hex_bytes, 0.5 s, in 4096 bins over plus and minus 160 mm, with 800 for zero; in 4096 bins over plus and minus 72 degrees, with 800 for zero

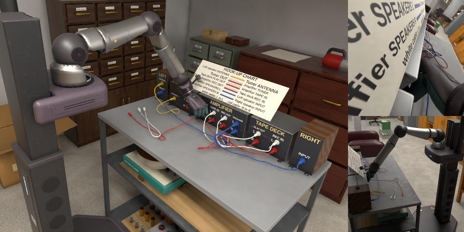R 183 671 1302, 17 97 15, 68 0 -73, 0, tips 17 36 106, 19 56 108, 7 45 63, -10 43 56, -22 42 51. Base. Camera 697, 3 46 89, 100 -6 0

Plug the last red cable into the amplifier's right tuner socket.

8207FF80B800800800FFF7F87FE81180B7FF7EB8008008008008008008008008007FC7FF800
